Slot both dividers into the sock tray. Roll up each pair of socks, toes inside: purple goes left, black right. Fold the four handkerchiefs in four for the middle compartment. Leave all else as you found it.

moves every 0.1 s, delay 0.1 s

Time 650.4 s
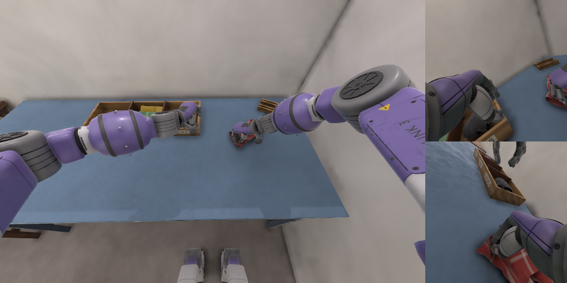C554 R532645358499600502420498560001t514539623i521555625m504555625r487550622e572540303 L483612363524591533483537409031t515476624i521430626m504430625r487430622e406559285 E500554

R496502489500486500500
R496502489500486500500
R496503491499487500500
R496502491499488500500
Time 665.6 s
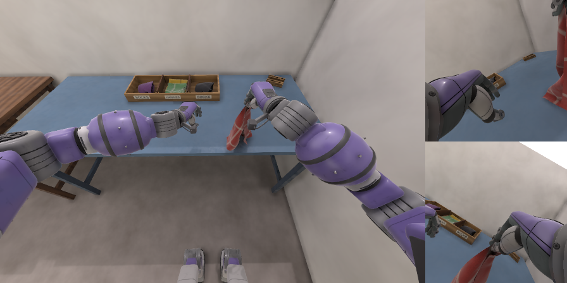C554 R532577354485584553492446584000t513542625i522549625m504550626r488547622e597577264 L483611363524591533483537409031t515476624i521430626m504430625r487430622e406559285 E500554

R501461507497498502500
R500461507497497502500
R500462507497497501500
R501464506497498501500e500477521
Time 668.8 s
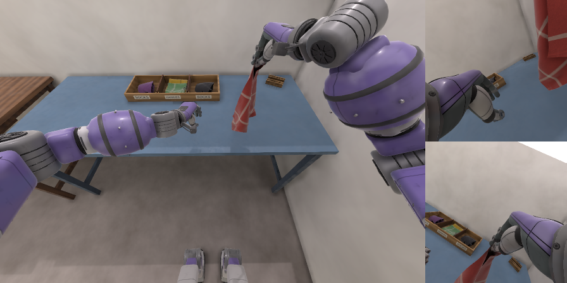C554 R532548359480587545488453587000t513542625i522549625m504550626r488547622e596561280 L483611363524591533483537409031t515476624i521430626m504430625r487430622e406559285 E500554

hold
hold
hold
hold
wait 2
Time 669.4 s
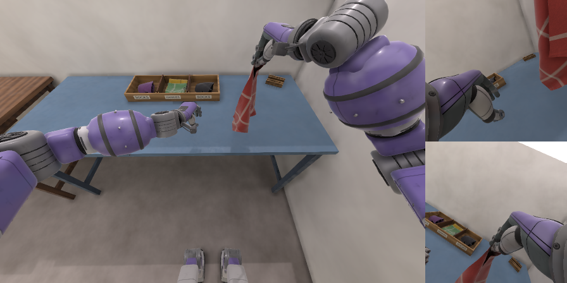C554 R532548359480587545488453587000t513542625i522549625m504550626r488547622e596561280 L483611363524591533483537409031t515476624i521430626m504430625r487430622e406559285 E500554

hold
hold
hold
hold
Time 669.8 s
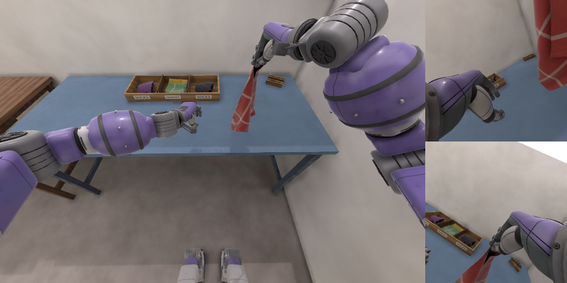C554 R532548359480587545488453587000t513542625i522549625m504550626r488547622e596561280 L483611363524591533483537409031t515476624i521430626m504430625r487430622e406559285 E500554

hold
hold
R499500501500498500500 L500499499499499498500
R498500502500496500500 L499497498497497496500m500499500
R497500503500493500500 L499496497496495494500
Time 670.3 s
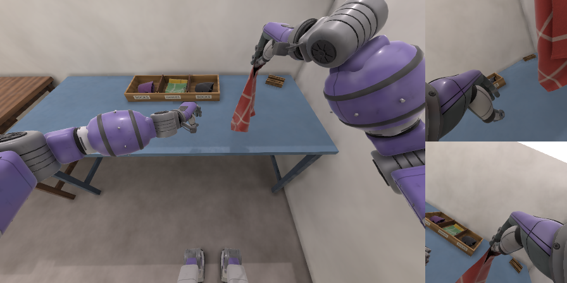C554 R532548359478587544486453587000t513542625i522549625m504550626r488547622e596561280 L483611363526591532486536408031t515476624i521430626m504430625r487430622e405559284 E500554

R496500504500491500500 L499495497496494493500t500501500i500499500r500499500
R496500504500491500500 L498495497495494492500
R496500503500491500500 L498494497495494492500
R496500504500491500500 L498495496495494492500
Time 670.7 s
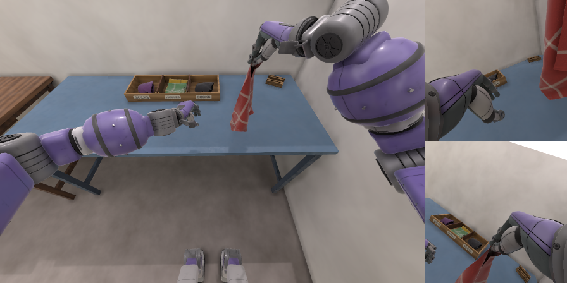C554 R530548360473587541476453585000t513542625i522549625m504550626r488547622e597560280 L483609362533590528497531405033t514477624i521429626m504429625r487429622e404559283 E500554

R497500504500491500500 L498494496495494491500m500499500
R496500504500491500500 L499494497495494491500
R496500504500491500500 L499495497495494492500t501501500i500499500r500499500
R496500504500491500500 L499495496495494492500
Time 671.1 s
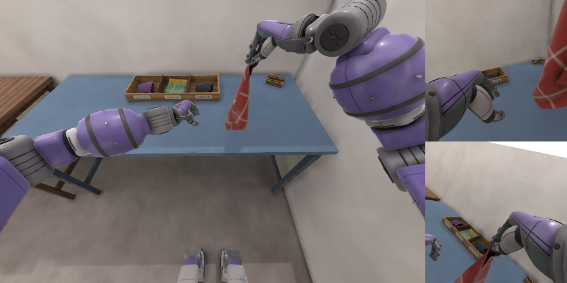C554 R528548362468587536463453580000t512542625i522549625m504550626r488547622e597558281 L482606360543587525510522403033t515477624i521429626m504428625r487428622e402560281 E500554

R496500503500491500500 L499495496495494492500
R496500503500491500500t505522491 L498494496495494492500
R496500504500491500500 L499494496495494492500t500501500m500499500e497497498
R496500504500490501500 L500494497495494492500
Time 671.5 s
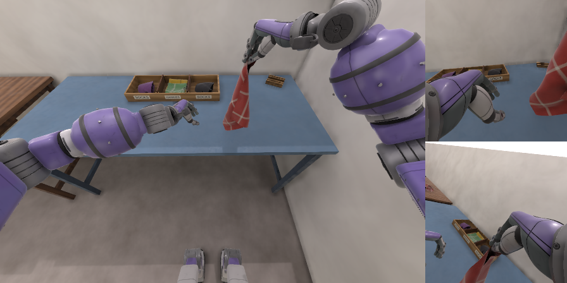C554 R526548364463588531452453574000t512542625i522548625m504550626r488547622e596557283 L482603358551583522522513403035t515478624i521428626m504428625r487428622e401560280 E500554

R496500504500491501500 L500495497495494492500i500499500r500499500
R496501505500491500500 L500496497495494491500
R495500504500491500500 L501495496496494491500t500501500
R495500504500490500500 L501494495498495492500
